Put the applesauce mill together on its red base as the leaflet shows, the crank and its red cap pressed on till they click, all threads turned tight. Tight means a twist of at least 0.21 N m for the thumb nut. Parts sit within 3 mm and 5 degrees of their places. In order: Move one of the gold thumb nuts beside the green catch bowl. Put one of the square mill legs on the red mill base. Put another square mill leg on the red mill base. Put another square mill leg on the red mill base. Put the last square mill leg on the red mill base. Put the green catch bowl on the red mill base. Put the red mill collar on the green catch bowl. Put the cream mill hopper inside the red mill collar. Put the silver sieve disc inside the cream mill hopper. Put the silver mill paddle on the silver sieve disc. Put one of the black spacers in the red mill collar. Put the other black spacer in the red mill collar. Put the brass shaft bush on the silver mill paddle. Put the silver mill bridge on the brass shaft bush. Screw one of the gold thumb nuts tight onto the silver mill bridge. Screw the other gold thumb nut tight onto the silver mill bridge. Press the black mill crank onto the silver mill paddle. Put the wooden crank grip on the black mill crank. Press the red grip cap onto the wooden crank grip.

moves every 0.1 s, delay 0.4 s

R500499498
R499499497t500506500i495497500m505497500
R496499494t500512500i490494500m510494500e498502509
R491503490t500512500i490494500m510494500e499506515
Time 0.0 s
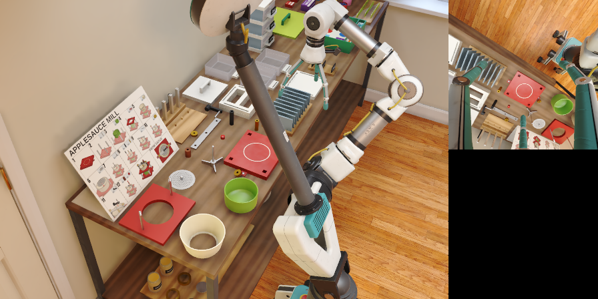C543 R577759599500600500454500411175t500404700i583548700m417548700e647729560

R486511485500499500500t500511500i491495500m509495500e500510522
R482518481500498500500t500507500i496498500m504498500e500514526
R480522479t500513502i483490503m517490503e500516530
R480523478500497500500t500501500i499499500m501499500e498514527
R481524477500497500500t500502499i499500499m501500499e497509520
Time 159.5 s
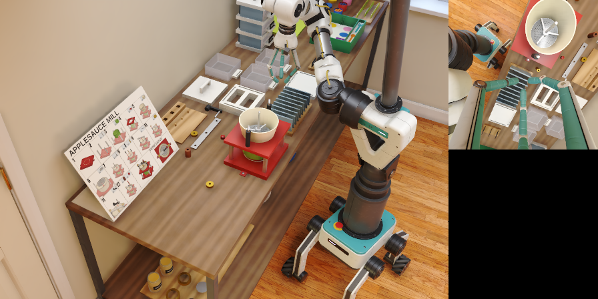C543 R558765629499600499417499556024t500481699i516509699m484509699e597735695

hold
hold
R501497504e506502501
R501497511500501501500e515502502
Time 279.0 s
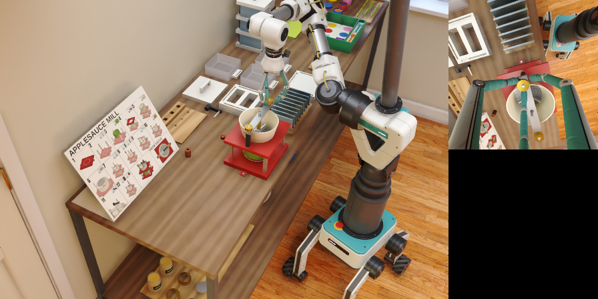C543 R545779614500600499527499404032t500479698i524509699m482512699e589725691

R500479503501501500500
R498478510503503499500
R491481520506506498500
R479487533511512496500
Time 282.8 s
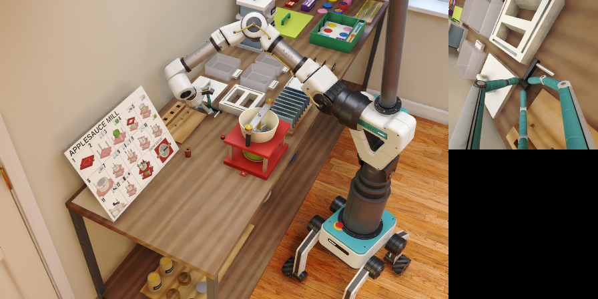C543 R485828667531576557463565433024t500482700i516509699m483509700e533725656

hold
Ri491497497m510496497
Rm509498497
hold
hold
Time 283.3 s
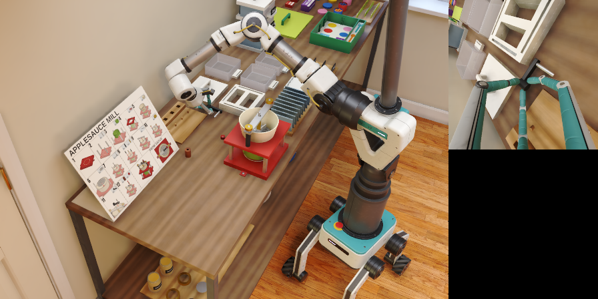C543 R485829667531576557463565434020t500484699i515508699m484508700e533725656

R501493500
R501486500499500501500
R502476499495500503500
R504468498490500505500t500501500i490498497m511497497
R506460493482500509500m511498497e538478526
R509456488475499513500m510498497
R512458480469499516500i490499497m510499497
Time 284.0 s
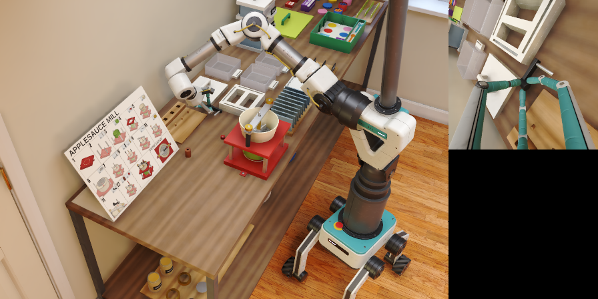C543 R485827667531577556463564433017t500488698i515507699m485507699e534725656

R515465474466499517500
R517479469464499518500
R519492466463499518500
R520507466463499519500
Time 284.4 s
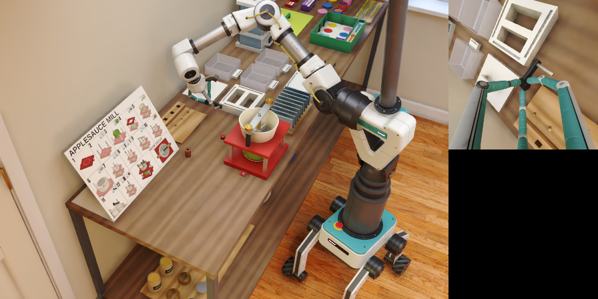C543 R485818664524587544458550424017t500488698i515507699m485507699e545717663

R520519467464499518500t500500501m511499497
R518527472470499516500
R514529477476499512500m511500497
R510526485485499508500t500503498i492496497m509496497e520535519
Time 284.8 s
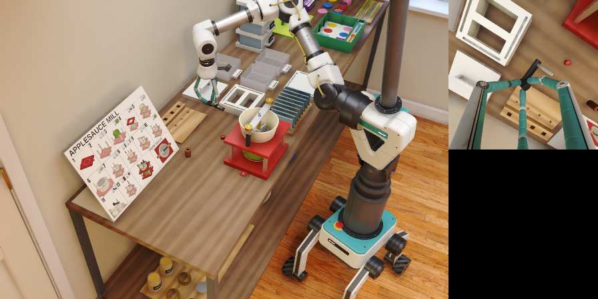C543 R489811651502600503454504412017t500488698i515508699m485507699e568717679

R506521491
R503514496496500502500t500502499i491497497
Rm509497498
Rm509498498
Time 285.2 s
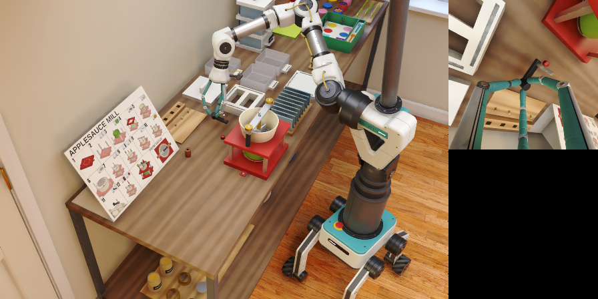C543 R493819641486595471457468415018t500488699i515508699m485508699e585729692

hold
hold
hold
hold
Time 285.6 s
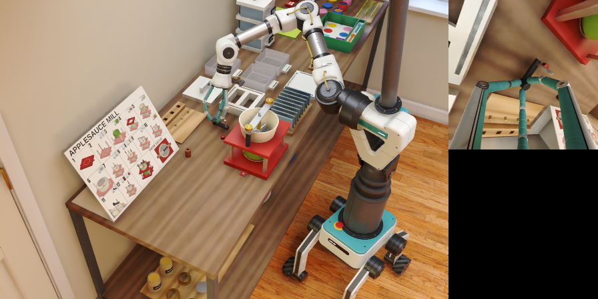C543 R494824639484593466458463417017t500488698i515507699m485507699e588735695

Ri490498497m510498497
hold
Rt500501500
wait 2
R502505501498500502500
R503511502495500504500m510499497
R503514502
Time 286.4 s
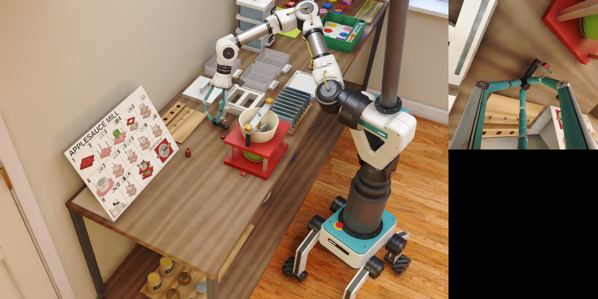C543 R494824639484593466458463417017t500488698i515507699m485507699e588735695

R502512502
R502507500498500501500m510498497
R501503500i490499497
hold
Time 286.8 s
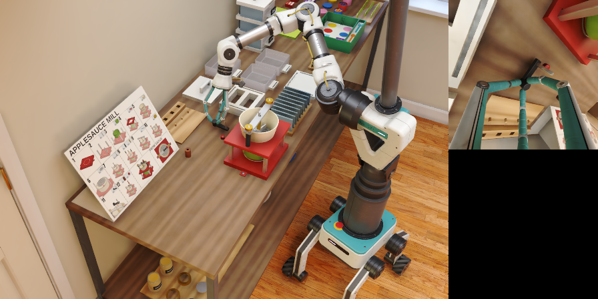C543 R494826639482591464459459418017t500488698i515507699m485507699e589737695

R501499500
hold
hold
Rt500501500i495499499m505499499
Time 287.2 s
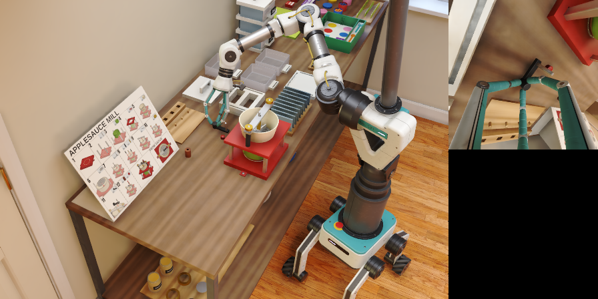C543 R494828639480590462459457419017t500488698i516507699m485507699e590739697

Rt500501500i500500501m500500501
Rt500499500i501501500m499501500
Rt500498500i501501500m499501500
Rt500497500i502501499m498501499
Rt500496500i502501500
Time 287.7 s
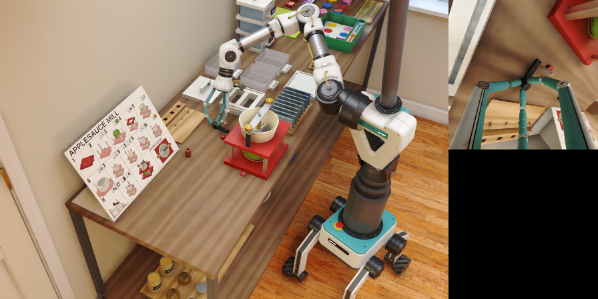C543 R494828639480590462459457419018t500488698i516507699m485507699e591739697

Rt500496500i502501500m498501500
Rt500495500i500501500m499501500
R502493501t500496501m499501500
R503482503t500497501i500501500m500501500
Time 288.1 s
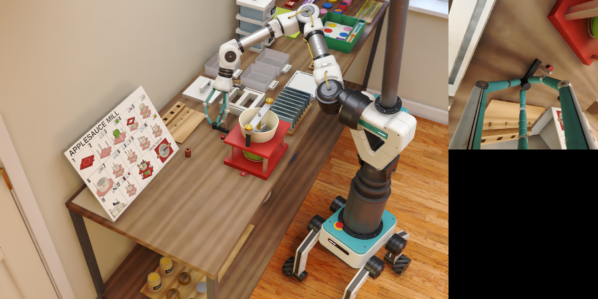C543 R494829639480590462459457419023t500486698i518509699m483509699e590739697

R504475505501499501500t500498501e506497500
R504473506502498501500e506497500
R504474506504492502500
R502471507508484504500
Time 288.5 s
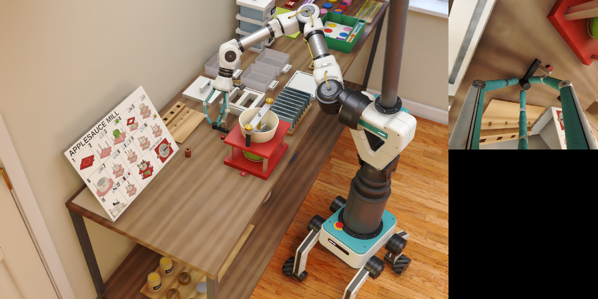C543 R494828639481590462459457419028t500480699i519510699m481510699e591739697

R500468507511475506500t500498500i501502500m498502500
R499465507514469507500
R497466505516464506500
R496468501517462506500e475495494
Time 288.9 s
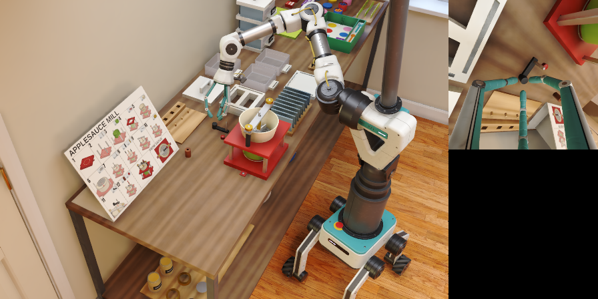C543 R495820641481591463464459416029t500479699i519510699m482510699e593737696

R495472494516460505500e470497494
R496478486516460504500e466499493
R497488480515460502500
R498501478515460501500
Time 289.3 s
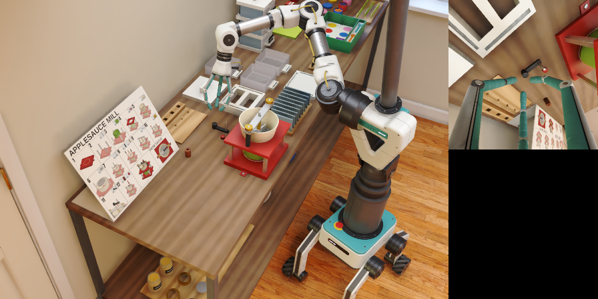C543 R494810644485595472497471404034t500477700i520512699m480512699e591735695

R500512481514459500500
R502521488513459499500
R503525495511462498500
R502526499509468498500
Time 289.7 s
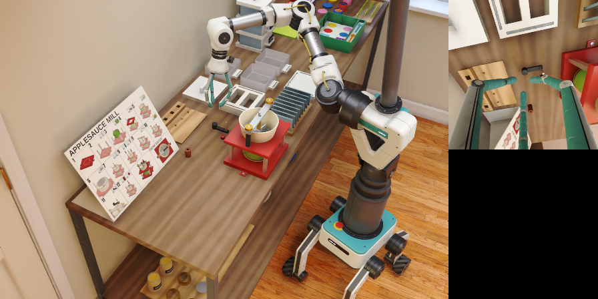C543 R493804642491598482535486407034t500477700i520512699m480512699e582733693

R502523501507476498500
R502520501e488510499
R502515501502493499500
hold
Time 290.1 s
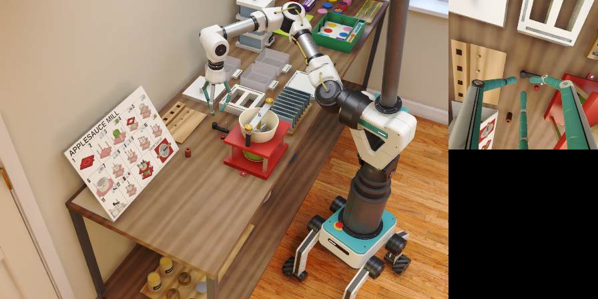C543 R493811638498600495575499434034t500477700i520512699m480512699e572734690

hold
hold
hold
hold
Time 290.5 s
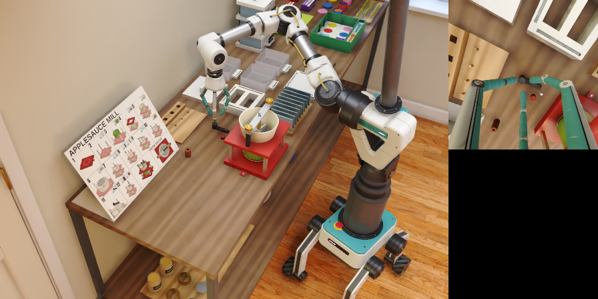C543 R494818639500600500585500447034t500477700i520512699m480512699e568737690

R501499499
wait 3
R500504498500498501500
R499509496500496501500
R499516496
R500520497500497500500
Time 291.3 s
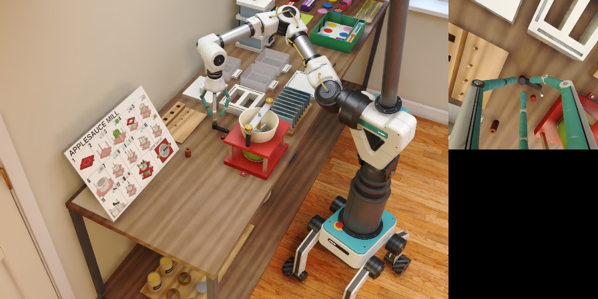C543 R494819638500600500585500447034t500477700i520512699m480512699e567737690

R500520498
R501518499t500503500i498499500m502499500
R501512500t500505500i497497500m503498500
R502507500t500505500i497497500m503498500
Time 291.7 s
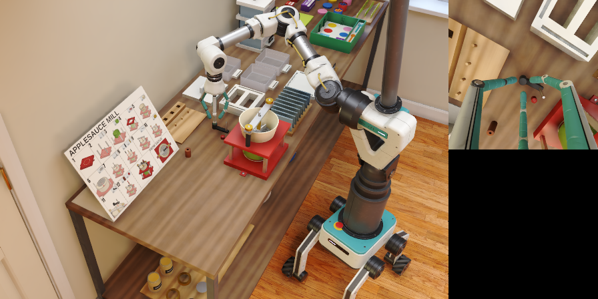C543 R493822637500600500587500450034t500477700i520512699m480512699e567738689

Rt500505500i496498500m503498500
Rt500505500i496498500m503498500
Rt500505500i496498500m503498500
R501499500t500505500i496498500m503498500
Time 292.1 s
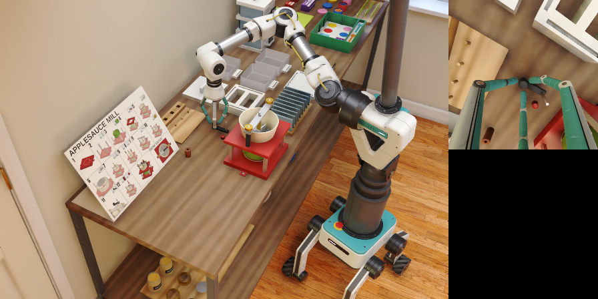C543 R493827637500600500587500451029t500480700i518511699m481511699e565739689

Rt500502500i499499500m501499500
Rt500506497i492495497m508495497
Rt500511495i486491494m514492494
Rt500513495i483489493m518490493
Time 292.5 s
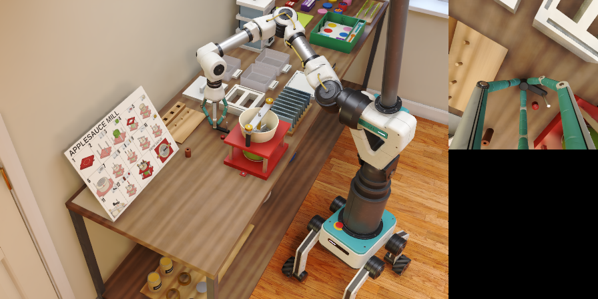C543 R493828637500600500587500451019t500486700i514509700m485509699e565739689

hold
Ri484491493m516489494
R501497500
R501490500500499500500i483492493
R502481499500498500500
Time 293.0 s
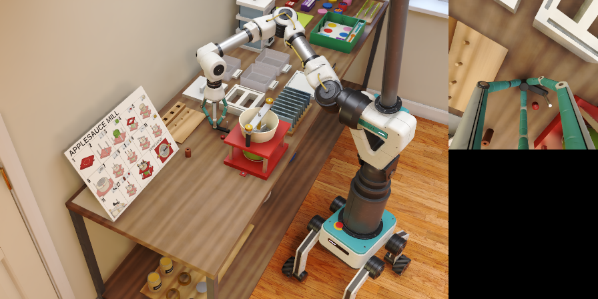C543 R493829637500600500587500451016t500488698i513507699m486509699e565739689

R503468497500492500500
R505455494500485500500e501500500
R508445485500476500500e498501499
R513439476500468500500e494503498
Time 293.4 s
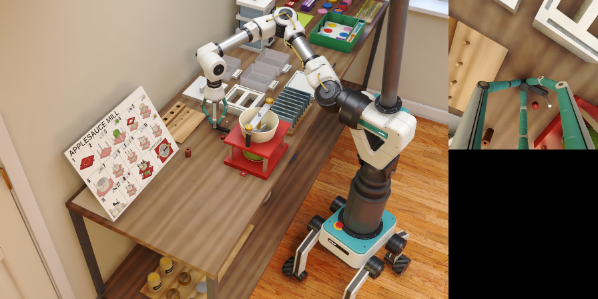C543 R493828637500600500587500451015t500488698i512507699m486508699e565739689

R519438467500462500500e488504496
R523439462500458500500
R526440461500456500500e484497491
R529442462500454500500e491481488
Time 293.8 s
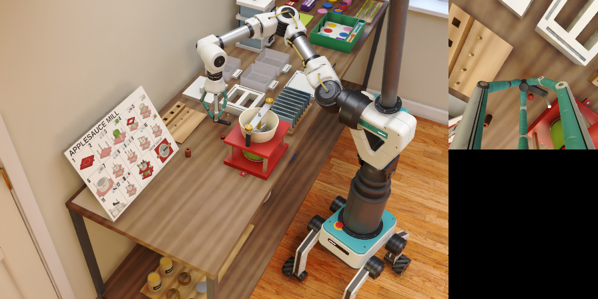C543 R494816636500600500593500463015t500488698i512507699m486508699e566738689

R532443463499454500500e501464485
R537443463499455500500e507458483
R541447463499457500500e511456482
R545451461500459499500e508465484
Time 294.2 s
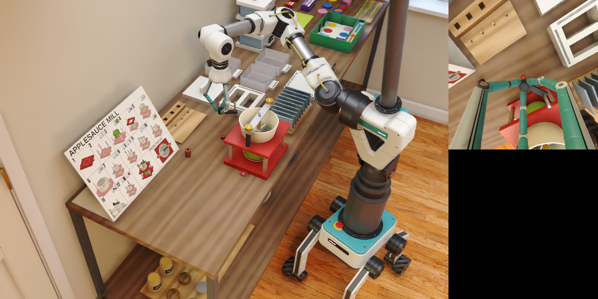C543 R499797624499600500600501506015t500488698i512507699m486508699e562738688

R550459461500462499500i484492494m517490493e503475486
R555467460499466499500e499484489
R553479463499473500500
R548489468499480500500
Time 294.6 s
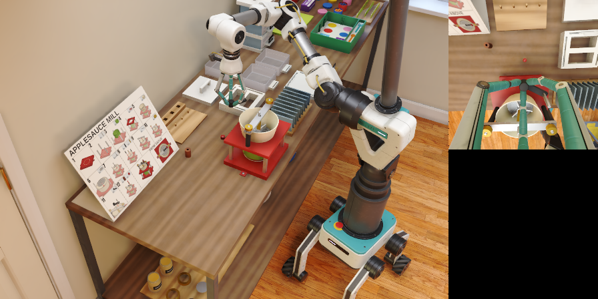C543 R510779613499600499585501553015t500488698i512507699m486508699e564726683

R535500478499487499500
R521508488
R510509495
hold
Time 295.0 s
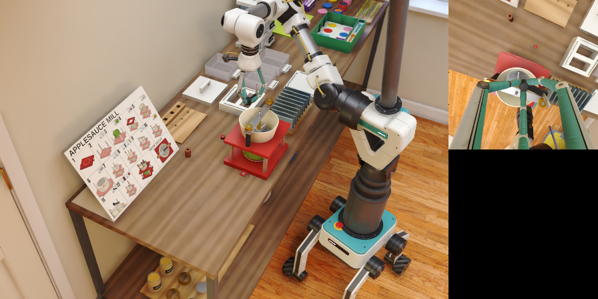C543 R526768600500600500558501581015t500488698i512508699m486508699e565717678

hold
hold
hold
hold
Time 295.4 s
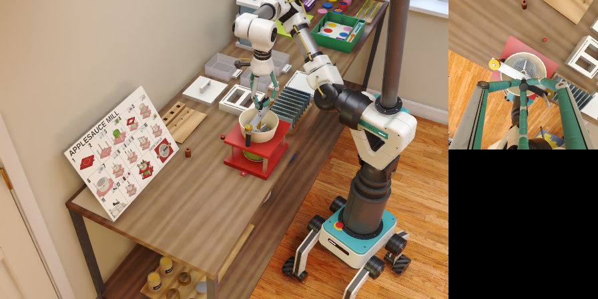C543 R534770595500600499549501587015t500488698i512508699m486508699e565717677

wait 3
R501503499501501501500t500510497m518490493
R500507499501503502500
R500509499
R501509499
hold
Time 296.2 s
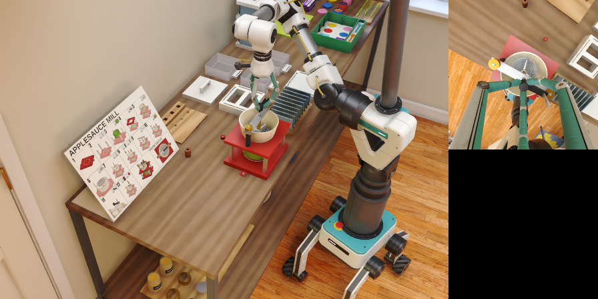C543 R535770595501600499549501587015t500488698i512508699m486508699e564717677

hold
hold
hold
R501507500t500515495i479489491m523487490
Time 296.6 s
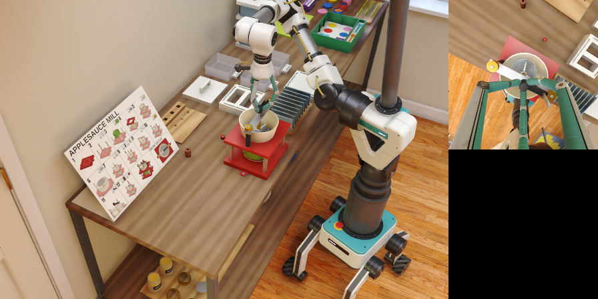C543 R534773594499600500551501586015t500488699i512507699m486508699e564717677

R501514500t500529487i463480479m539478478
R502517500t500540479i449472466m552470464
R502517500i449472466m553470464
R502515500
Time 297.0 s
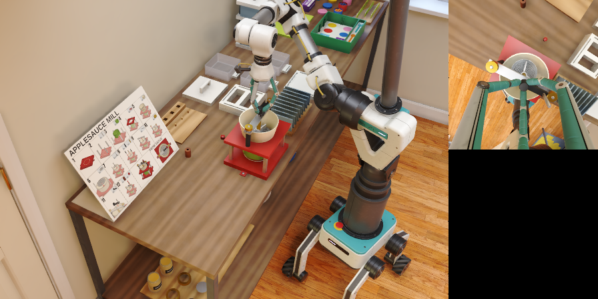C543 R534774594499600499551501586015t500488699i512507699m486508699e564718677

R502518500t500540479i450471467m551470467
R501518500
hold
hold
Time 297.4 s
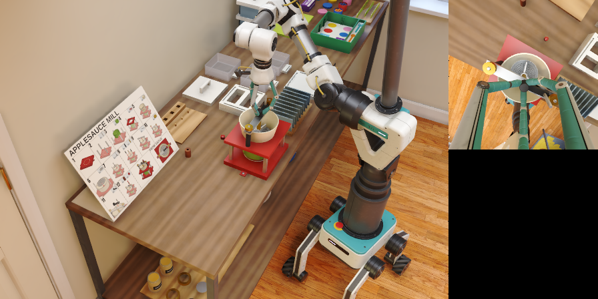C543 R534778594499600499551501586013t500490697i511507697m487509698e563719678

hold
hold
hold
R502509501t500532485i457476475m544473475
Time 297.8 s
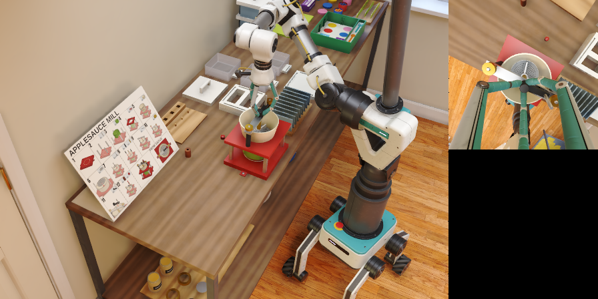C543 R534779594498600499551502586012t500491696i511506697m487509697e562720678

R502504501t500525490i466481483m536478483
R502499501t500521493i471484487m531481487
R502495501t500518494i475487489m527484489
R502494500t500516495i478489491m524486490
R502493500t500515495i480490492m522487491
Rt500514496i481490493m521488492
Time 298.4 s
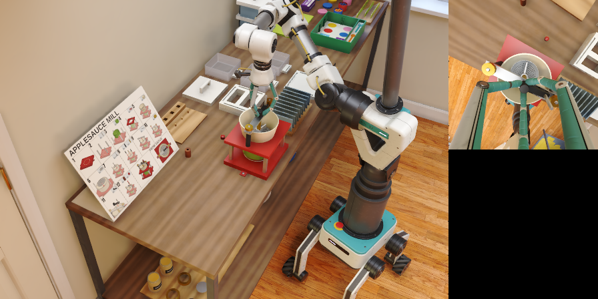C543 R534779594499600499551501586012t500491696i511505697m486509698e562720678

Rt500513496i482491493m520488493
Rt500512496m519488493
Ri483491493m518488493
Ri483492493
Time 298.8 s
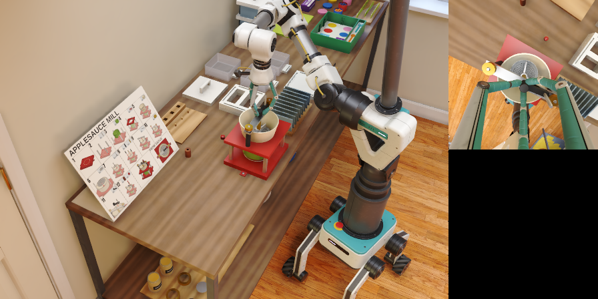C543 R534778594499600500551501586014t500490697i512505698m485509699e563720678

Rt500511496i484492493
Rm517488493
hold
R502497500500501500500
R502498500500504500500m517489493
R502500500500508500500
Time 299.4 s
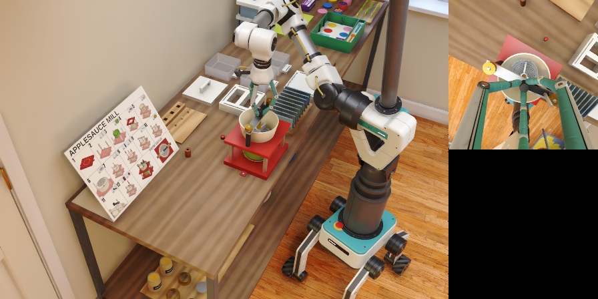C543 R534777594499600499551501586014t500490698i512506699m485509699e563719678

hold
R502500499500505500500
hold
hold
hold
